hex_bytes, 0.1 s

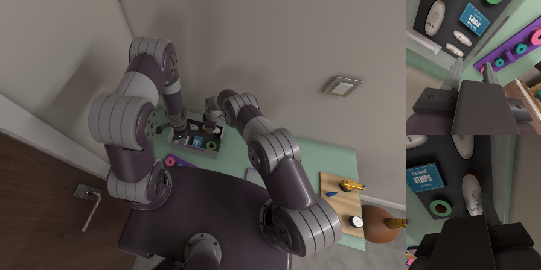R 48 879 469, 0 100 1, 26 0 96, 35. L -98 789 373, 0 100 0, 20 0 -98, 45. Base. Camera 1716, 0 90 44, 100 0 0

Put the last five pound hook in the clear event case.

80380D862800800800FFE800800800800800800864800800800
